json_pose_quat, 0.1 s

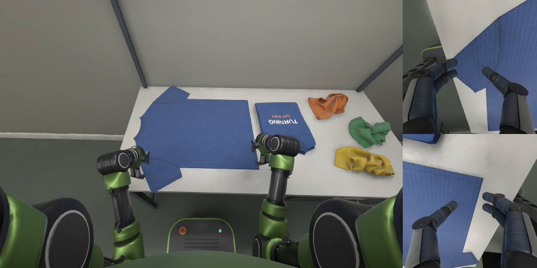R 440 -265 901, 0 0 -100, -97 -26 0, 45, tips 0 -32 146, 12 31 147, -12 31 147. L 377 263 901, 0 0 -100, 96 -26 0, 45, tips 0 32 145, 12 -31 146, -12 -31 146. Base. Head 0 57. Camera 102 0 1623, 54 0 -84, 0 -100 0
{"right": {"position": [0.440, -0.265, 0.901], "rotation": [0.002, 0.794, -0.608, 0.000], "gripper": 0.045, "thumb": [0.000, -0.032, 0.146], "index": [0.012, 0.031, 0.147], "middle": [-0.012, 0.031, 0.147]}, "left": {"position": [0.377, 0.263, 0.901], "rotation": [0.001, 0.795, 0.607, -0.002], "gripper": 0.045, "thumb": [0.000, 0.032, 0.145], "index": [0.012, -0.031, 0.146], "middle": [-0.012, -0.031, 0.146]}, "base": [0.000, 0.000, 0.000], "head": [0.001, 1.000]}

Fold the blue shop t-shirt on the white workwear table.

{"right": {"position": [0.434, -0.268, 0.882], "rotation": [0.002, 0.786, -0.618, -0.001], "thumb": [0.000, -0.033, 0.146]}, "left": {"position": [0.366, 0.251, 0.882], "rotation": [0.001, 0.799, 0.601, -0.002], "index": [0.012, -0.031, 0.147], "middle": [-0.012, -0.031, 0.147]}}
